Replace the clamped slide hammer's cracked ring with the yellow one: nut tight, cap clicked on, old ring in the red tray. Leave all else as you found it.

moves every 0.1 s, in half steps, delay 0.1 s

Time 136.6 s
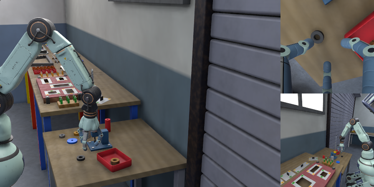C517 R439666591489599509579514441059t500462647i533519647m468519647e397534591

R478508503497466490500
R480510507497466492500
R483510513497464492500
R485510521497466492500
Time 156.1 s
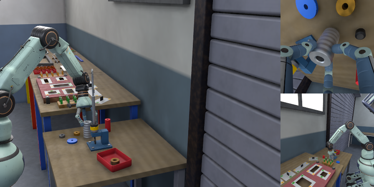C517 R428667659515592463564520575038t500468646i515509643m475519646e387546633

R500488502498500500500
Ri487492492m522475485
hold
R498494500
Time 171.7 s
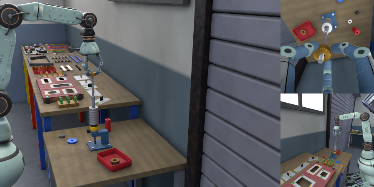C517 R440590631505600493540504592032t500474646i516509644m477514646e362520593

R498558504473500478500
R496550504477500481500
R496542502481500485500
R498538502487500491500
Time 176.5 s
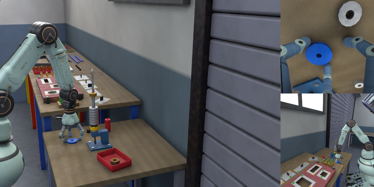C517 R408684646500600500562500578072t500456647i538522646m462522646e389541623

Rt500505500
Rt500505500i496497500m505497500
Rt500505500i495497500m505497500
Rt500501500m501500500
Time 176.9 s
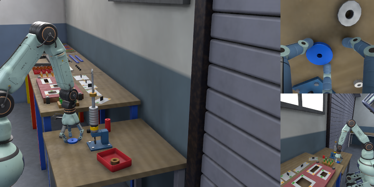C517 R408684647500600501562499578063t500462647i534520647m465520647e389541623

Rt500503499i496498499m505497499
Rt500506498i495497498m508495498
Rm508494498
Rt500506499i495497499m508494498
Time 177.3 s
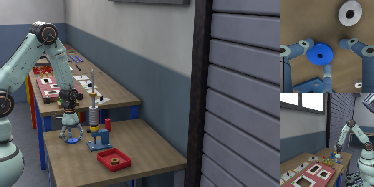C517 R408684646501600500562499578058t500463646i529517646m466521646e389541623

Rt500506499
hold
Rm507493499
R500500500
R500488500
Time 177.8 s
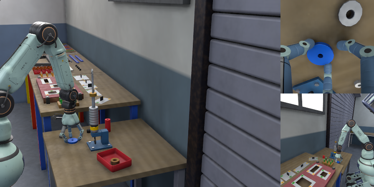C517 R408684646500600500562500578054t500464646i525515645m467521646e389541623

R500472500
R502444500
R506416500
R512400499m506492498
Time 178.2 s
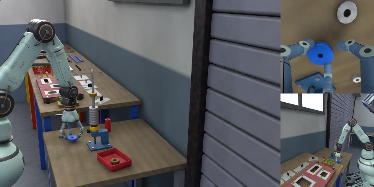C517 R408678646500600500562500578054t500464647i525515645m467521647e385537619

R520394497
R524390496
R526390496
R526392496
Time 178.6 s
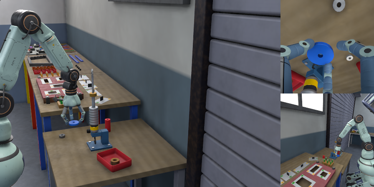C517 R412655646500600501562499578054t500463647i525515645m468521647e373526606

R528390498
R528392496m505491498
R528392496
R528392498
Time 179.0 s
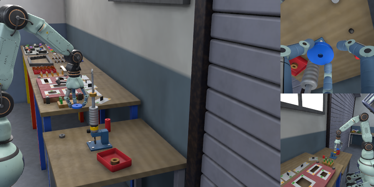C517 R418631645500600501562499578054t500463647i525515645m467521647e364521596

R526392496
R526392496
R528392496
R530396494
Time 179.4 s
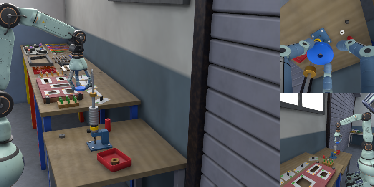C517 R423607644500600501562499578054t500463647i525515645m467520647e359519591

R535396490
R539396484
R544406477
R548426467
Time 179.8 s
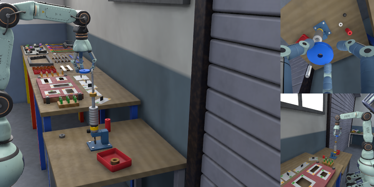C517 R430583641500600501562499578054t500463647i525515645m467520647e359519592

R548452463
R538486468
R523514479
R511528489
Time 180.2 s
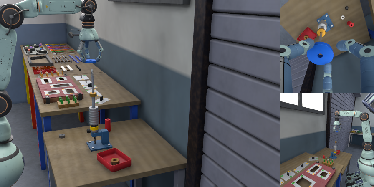C517 R439572634500600501562500578054t500463647i525515645m467520647e364520593

R502530496
R500520500
R500508500
hold
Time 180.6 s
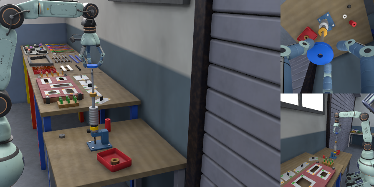C517 R441578633500600500562500578054t500463647i525515645m467520647e364520593

hold
hold
R500504500
R498508498
R498508498
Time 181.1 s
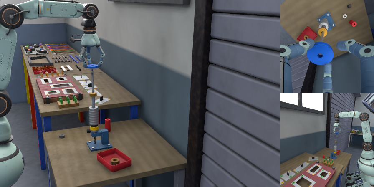C517 R441578633500600500562500578054t500463647i525515645m467520647e364520593

R498508498
R500510500
R500510500
R500510500
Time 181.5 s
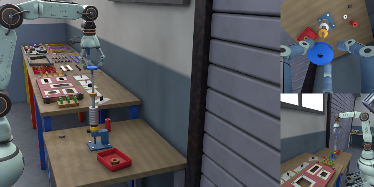C517 R440580632500600500562500578054t500463647i525515645m467520647e363520593

R500508500
hold
R500502500
hold
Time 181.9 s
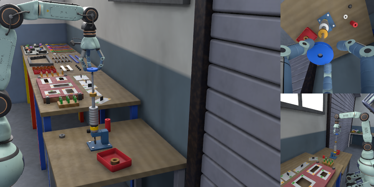C517 R440582632500600500562500578054t500463647i525515645m467520647e363520593

hold
R500512500
R500524500498500500500
R500528500494500498500
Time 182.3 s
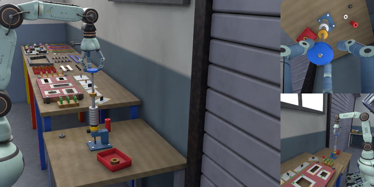C517 R440584632500600500562500578054t500463647i525515645m467520647e363520593

R498530502490500495500
R498542504480500493500
R498556504473500490500m504491499
R498564506469500488500
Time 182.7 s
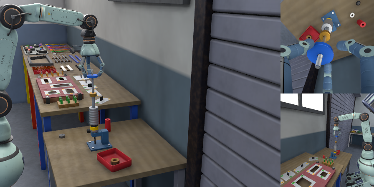C517 R440592632504599489562506578054t500463647i525515645m467520647e364520594

R498560504471500488500
R498548502477500490500
R500538502484500493500
R498536500
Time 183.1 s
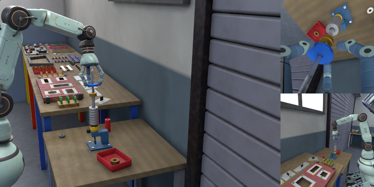C517 R440604633512595470563516576054t500463647i525515645m466520647e368522599

R498538498
R500532498m507492498
R500524500t500505499m505494498
R500514500t500501500m502498500
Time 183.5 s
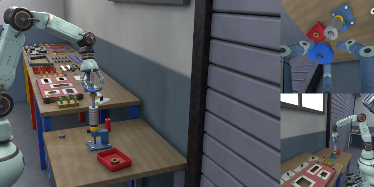C517 R440611633513594468563517575054t500464647i525515645m466520647e370523600

R500504500500502500500t500499500i501501500m499500500
Rt500497500i503502500m497501500
Rt500495500i505503500m495502500
Rt500492500i511506501m493504500
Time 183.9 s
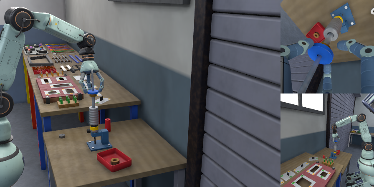C517 R440612633512594468564517575059t500461647i527516645m464521647e370523601

Rt500495500i510506501m497502500
Ri508504501m500500499
R498500506
R493500518m502499500
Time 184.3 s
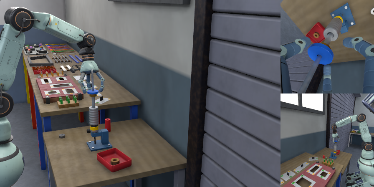C517 R440612633512594468564517575073t500455647i537521646m460523647e370523601

R485498539
R476496563
R477502573502500500500t500512500i490494500m510494500
R485514573504500500500m511494500
